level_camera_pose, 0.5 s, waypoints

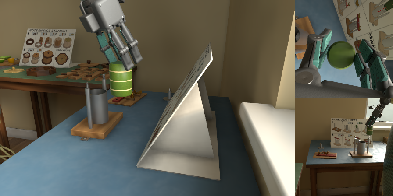R -59 82 559, 35 89 29, 65 -1 -76, 56. Base. Camera 329, 0 32 95, 100 0 0
R485521390535589529565499424056 B500500500

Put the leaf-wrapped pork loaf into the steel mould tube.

R464520422520589541589500455054
